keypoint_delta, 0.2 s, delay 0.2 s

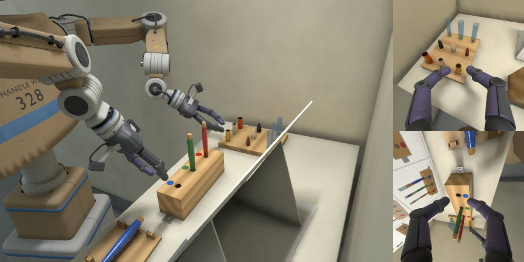R -121 384 537, 43 89 17, -71 21 67, 34, tips 0 -26 146, 0 25 146. L 45 433 848, 82 57 -9, -11 0 -99, 30, tips 0 24 146, 0 -23 146. Base. Camera 509, -3 47 88, 100 7 0

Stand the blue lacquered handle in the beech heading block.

R500514482425528429403521417t500501500i500500500 L500500500500500496501500505t500500500i500499500 B500500500
